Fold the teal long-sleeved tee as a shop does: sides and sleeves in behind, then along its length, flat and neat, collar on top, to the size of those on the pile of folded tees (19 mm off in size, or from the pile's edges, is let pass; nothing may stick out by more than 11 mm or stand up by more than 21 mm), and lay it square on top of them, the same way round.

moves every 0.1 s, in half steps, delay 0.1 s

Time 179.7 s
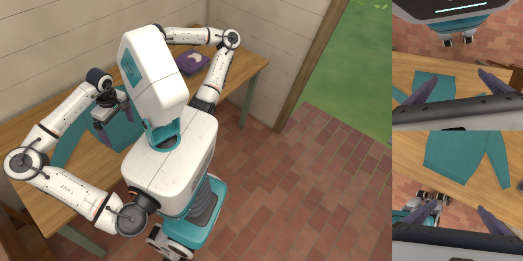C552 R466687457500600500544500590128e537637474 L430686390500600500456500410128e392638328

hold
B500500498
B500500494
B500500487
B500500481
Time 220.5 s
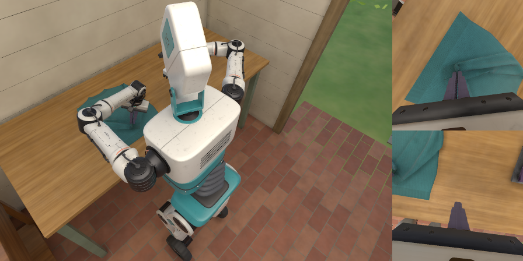C552 R477733502500600501567500574000e552667504 L418756460473596501404473503004e406672393

L507516503500502498500
hold
L500502502
hold
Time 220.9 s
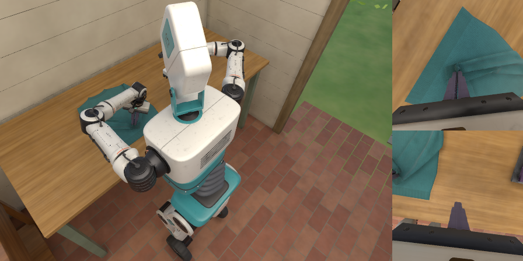C552 R477733502500600501567500574000e552667504 L419758461474596501404474503004e406673394

hold
L503498495500506498500
L505498493499510496500
L507498493499508494500
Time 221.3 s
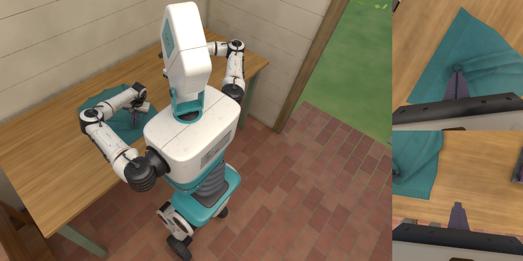C552 R477733502500600501567500574000e552667504 L419757460475597502404475506004e406673393

L507500491499508494500
L505502491499510494500
L505504491497508496500
L503504495498504498500
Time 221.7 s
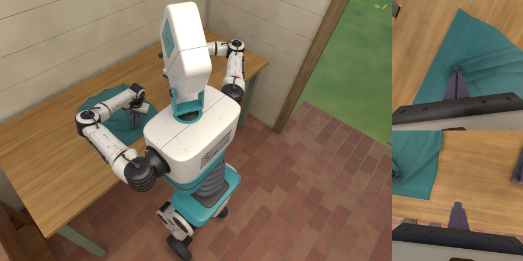C552 R477733502500600501567500574000e552667504 L421758458479598503403479513004e403673391

L502502498
hold
hold
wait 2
L500502500499500494510
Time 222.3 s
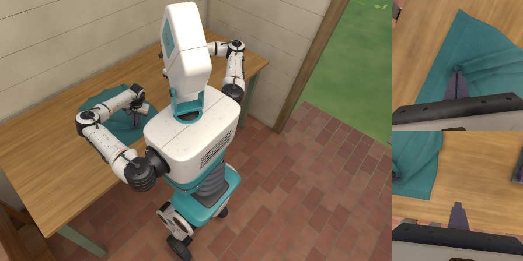C552 R477733502500600501567500574000e552667504 L421758458479598503403479514004e403673391

L500502500498502488518
L504502499498502486500
L508502501500500486508
L514502498
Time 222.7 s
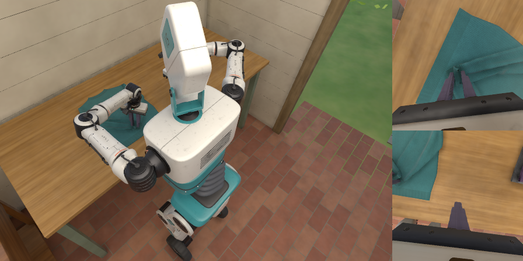C552 R477733502500600501567500574000e552667504 L422758458489599502402489514028e402675389

L515502495500500498500
L520502497
L522502497
L522502497
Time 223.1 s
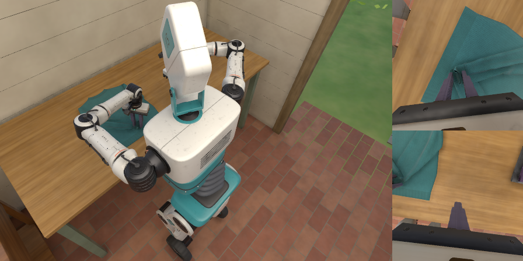C552 R477733502500600501567500574000e552667504 L426759457490599502402489514028e402675389

L524500496
L524500496
L524500498
L524500498
